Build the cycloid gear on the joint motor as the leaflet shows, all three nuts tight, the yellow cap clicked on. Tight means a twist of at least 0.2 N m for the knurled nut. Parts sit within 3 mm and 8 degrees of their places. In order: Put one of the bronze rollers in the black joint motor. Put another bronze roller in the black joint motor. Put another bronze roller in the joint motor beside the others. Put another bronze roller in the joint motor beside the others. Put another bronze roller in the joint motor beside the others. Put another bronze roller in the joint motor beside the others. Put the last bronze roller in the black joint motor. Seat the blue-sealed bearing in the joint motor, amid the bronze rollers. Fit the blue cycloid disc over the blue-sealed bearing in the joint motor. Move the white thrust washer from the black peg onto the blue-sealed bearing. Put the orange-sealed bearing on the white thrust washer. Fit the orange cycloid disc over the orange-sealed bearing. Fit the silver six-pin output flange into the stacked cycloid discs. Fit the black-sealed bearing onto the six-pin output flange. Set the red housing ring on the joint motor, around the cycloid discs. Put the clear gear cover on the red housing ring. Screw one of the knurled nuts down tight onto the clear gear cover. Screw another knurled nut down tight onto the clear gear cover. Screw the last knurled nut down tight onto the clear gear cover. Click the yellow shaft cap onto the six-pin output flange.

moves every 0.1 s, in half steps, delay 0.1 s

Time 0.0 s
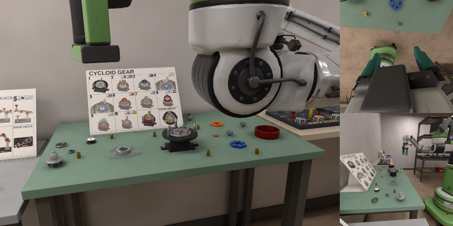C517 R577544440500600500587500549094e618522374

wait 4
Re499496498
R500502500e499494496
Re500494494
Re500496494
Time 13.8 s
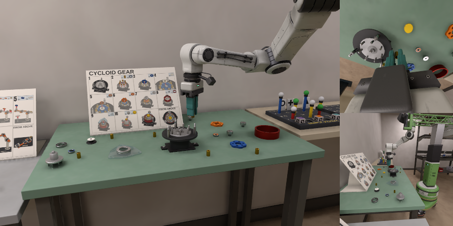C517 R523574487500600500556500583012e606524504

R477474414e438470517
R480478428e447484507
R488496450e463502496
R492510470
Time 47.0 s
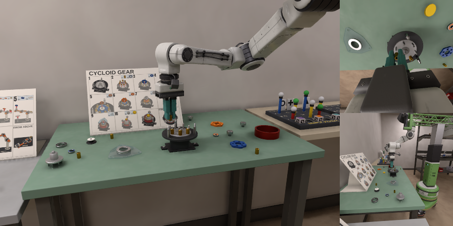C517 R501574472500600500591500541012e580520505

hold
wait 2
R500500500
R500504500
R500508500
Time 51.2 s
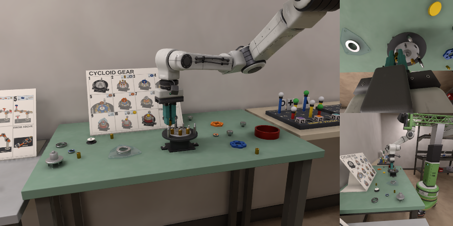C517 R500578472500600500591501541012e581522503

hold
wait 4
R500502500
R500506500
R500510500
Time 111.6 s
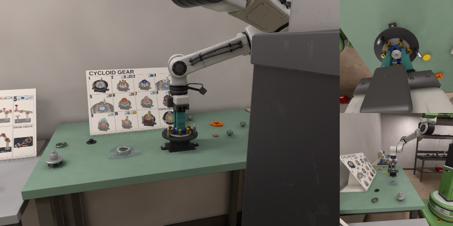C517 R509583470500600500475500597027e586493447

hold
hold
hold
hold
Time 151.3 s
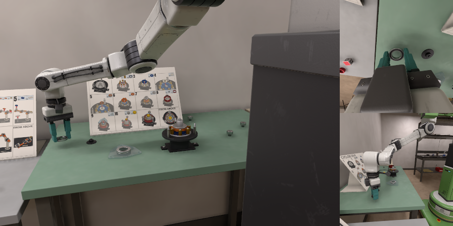C517 R397592474500600500577500564041e480515460

R598464495e606506532
R607476494e611510525
R607480494e610510516
R608482496e609508510
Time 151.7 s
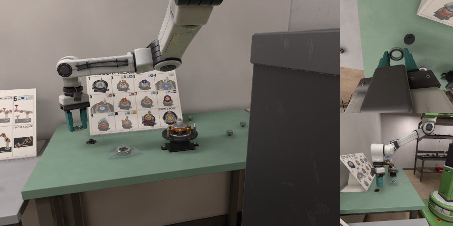C517 R416583474500600501577500564041e501516467

R608480496e608504503
R610480495e608500496
R609482493e607498490
R607482494e607494485
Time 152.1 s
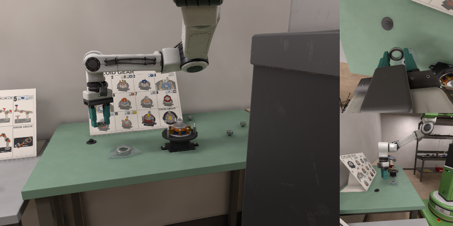C517 R438579473500600500577500564041e524517468

R608480496e606492481
R610480495e605488475
R610480495e604484469
R608480496e603480462
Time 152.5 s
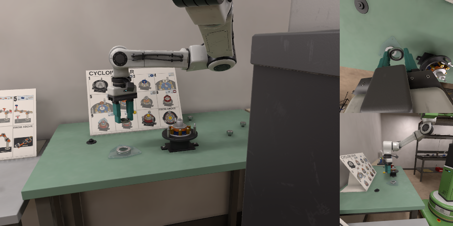C517 R461575472500600500577500564041e547515464

R608482496e602478456
R608480496e599474451
R608480496e595470444
R605480495e590468440
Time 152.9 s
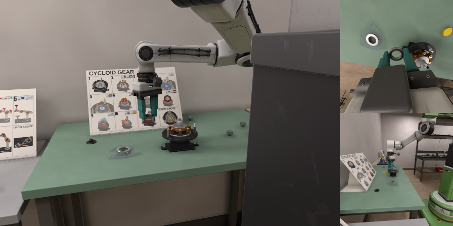C517 R484571471500600500577500564041e568511454

R601484496e584468437
R585492496
R565504497
R538518499
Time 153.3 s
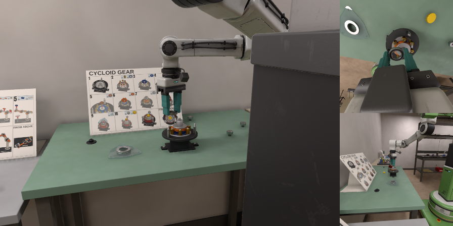C517 R505568470500600500577500564041e586504441

R521524500
R506518499
hold
hold
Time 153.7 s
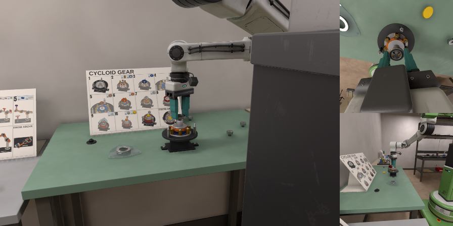C517 R510572470500600500577500564041e589505437

hold
R500502500
R498504501
R498508501
R498510501
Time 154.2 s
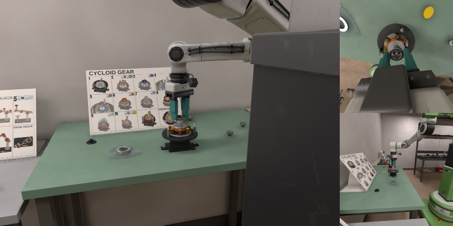C517 R510573470500600500577500564041e589506437

R500510500
R500510500
R502512499
R502512499
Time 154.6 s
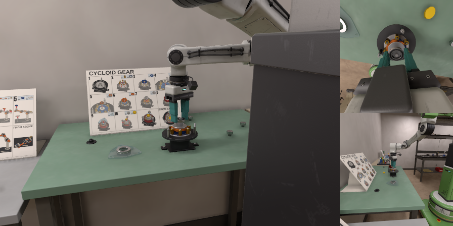C517 R510575470500600500577500564041e588507436

R500510500
R500510500
R499510498
R499512498
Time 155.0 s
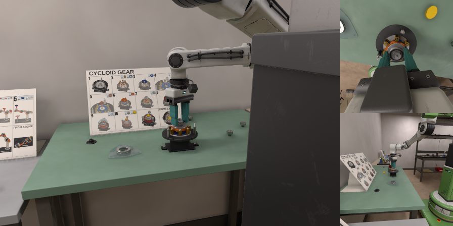C517 R510578470500600500577500564041e588508436

R500510500500500500510
R500504500500500500506
hold
hold
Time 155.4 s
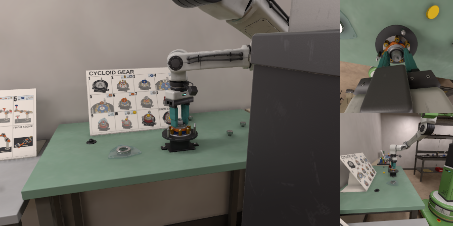C517 R510579470500600500577500564041e588509436

hold
hold
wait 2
R500480500
R500458500
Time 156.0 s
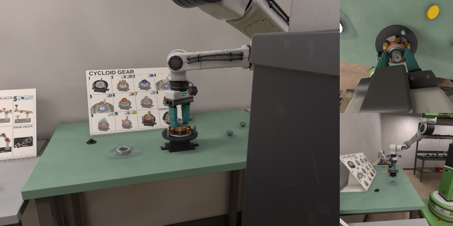C517 R510579470500600500577500564047e588509436

R500444500
R500442500
R500448500e508468509
R500462500e505474509
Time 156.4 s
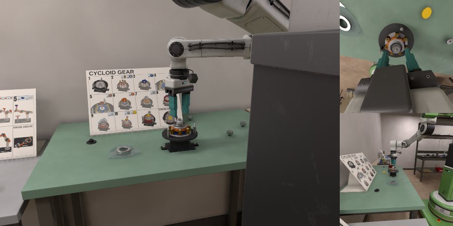C517 R510567470500600500577500564047e589504437

R500478500
hold
hold
hold
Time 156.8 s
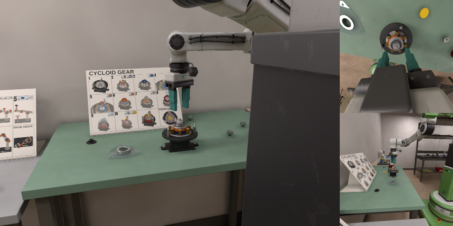C517 R510564470500600500577500564047e590501438

B500498500
B502491500
B504482500
B505473500
B507465500
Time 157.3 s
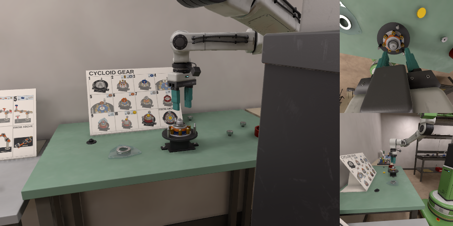C517 R514564472500600500577500564047e593501440

B509457500
B510450500
B511444500
B512440500
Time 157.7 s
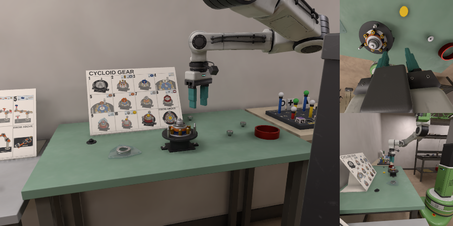C517 R530564480500600500577500564047e610501448

B513437501
B514436501
B513436500
B512437500
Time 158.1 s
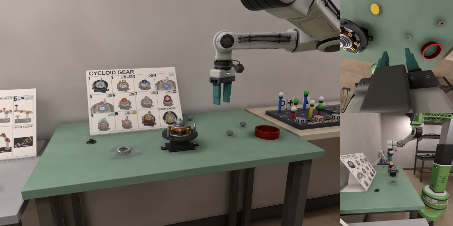C517 R555564492500600500576500565047e635501460

B512440500
B512445500
B510451500
B508458500
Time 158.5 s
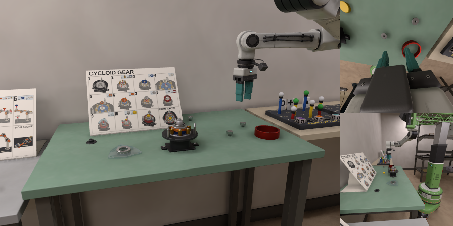C517 R579564504500600500576500564047e658501472

B507466500
B505474500
B503483500
hold
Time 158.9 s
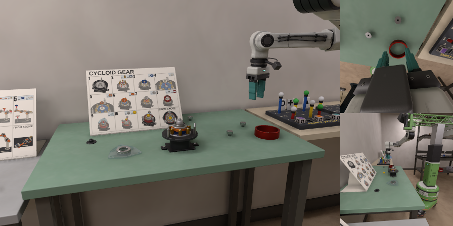C517 R593564510500600500576500564047e673501479

hold
hold
hold
hold
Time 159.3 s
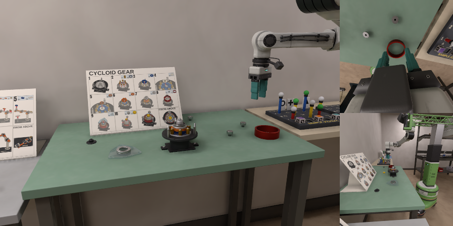C517 R595564511500600500576500564047e674501480

hold
R511518496500496500483 B500500500
R523540492500492500500
R535564489500488500500
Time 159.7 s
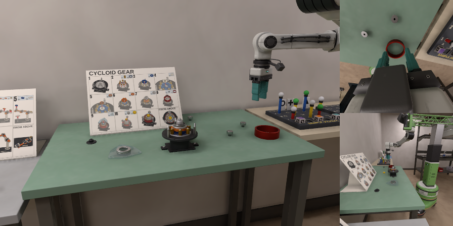C517 R596566511500600500575500566047e675501479

R541578486500486500500
R542580485500484500500
R541570486500486500500
R531554489500490500500
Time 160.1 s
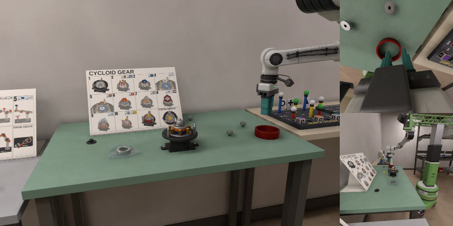C517 R604582508500600500568500573030e678506470

R521536493500494500500
R510518497502496499500
hold
hold
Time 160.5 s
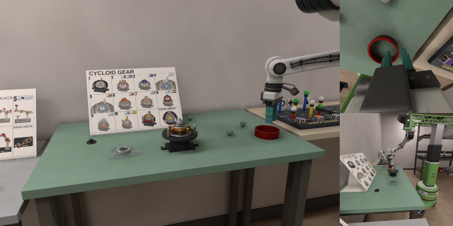C517 R608589507501600500565499576030e680508466

hold
R504514500
R509526500
R509530500
R504524500
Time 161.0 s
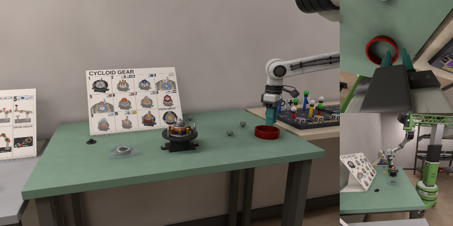C517 R609592507501600500565499576030e680509465

R500514500
R499504498
hold
R500500500498500501470
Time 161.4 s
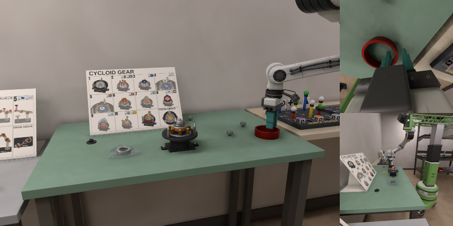C517 R609595507501600500565499576030e679511464

hold
hold
hold
hold
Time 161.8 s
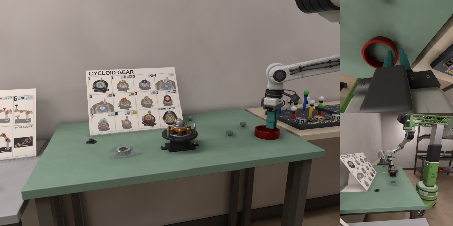C517 R609595507500600499565500576016e679511464

hold
hold
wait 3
R500474500
R496446498
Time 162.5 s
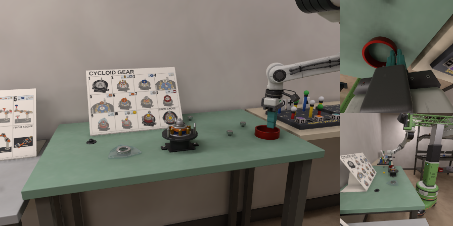C517 R609595507500600500565500576008e679511464

R483420494e510460517
R465408490500498500500e502460531
R437416483500496500500e484476548
R417436476500496500500e465498561
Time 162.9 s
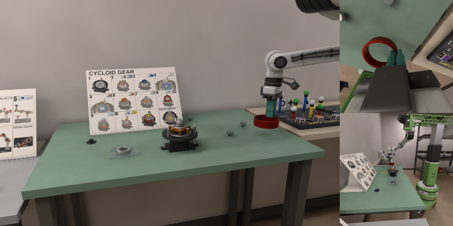C517 R606580506500600500564500577008e680504468

R402458473500494500500e446516572
R395472469498494501500e430528576
R393480469498494501500e420532577
R393484469500494500500e412532575
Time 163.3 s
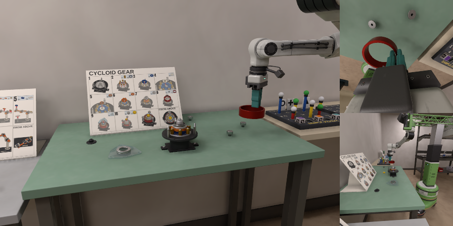C517 R587570500501600500561499579008e670506482

R391484470501494502500e401530569
R393484469498494501500e394528564
R393484469498494501500e388524559
R393482469500494500500e382514555
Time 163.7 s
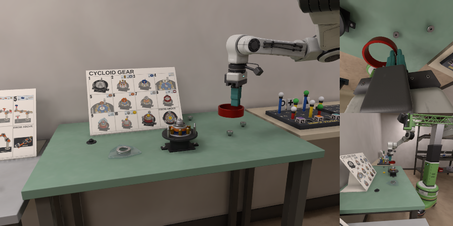C517 R567567495500600500558500581008e649512497

R393482469e380482561
R394482470501496502500e378474553
R393482469499494503500e380486536
R394484468498494501500e380498520
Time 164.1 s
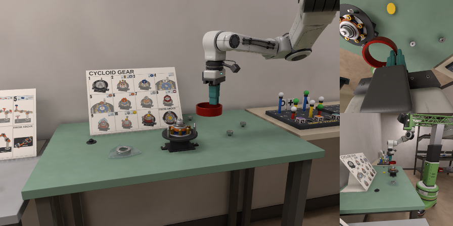C517 R541563487501600500555499583008e623511509

R402488473500494500500e389498510
R413494476501494502500e405500503
R437510483e436504497
R462524489e466512492
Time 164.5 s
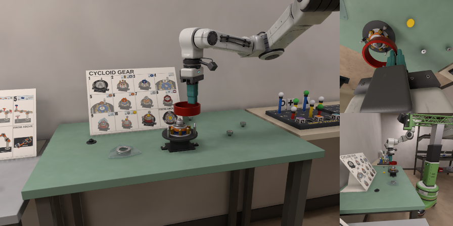C517 R520561481501600500551499586008e600510512

R484534495
R494532497
R499520498
R500506500
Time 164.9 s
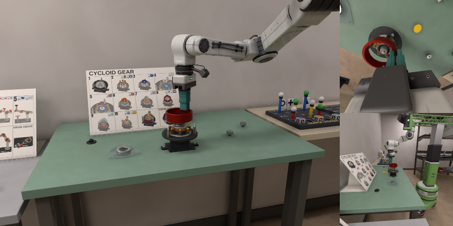C517 R515567480500600500551500586008e595514510

hold
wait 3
R502500499
R503502501
R503506501
